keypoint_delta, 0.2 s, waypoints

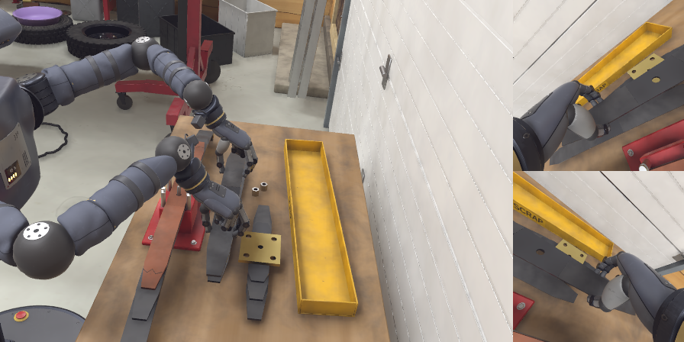R -13 737 917, 1 100 3, 100 -1 -8, 44, tips 15 16 124, 24 75 126, 6 75 125, -10 42 56, -22 42 51. L 4 738 1168, 1 100 -4, -100 1 8, 44, tips 16 -16 125, 24 -75 125, 7 -75 125, -10 -43 56, -22 -42 51. Base. Camera 892, 5 53 85, 100 -8 0

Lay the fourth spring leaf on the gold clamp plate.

R542518476515501500486500502t503534491i498483496m499484495r500500500l501500500 L541518477517501498488500500t502466491i498515497m499516495r500501500l501500500 B500500500
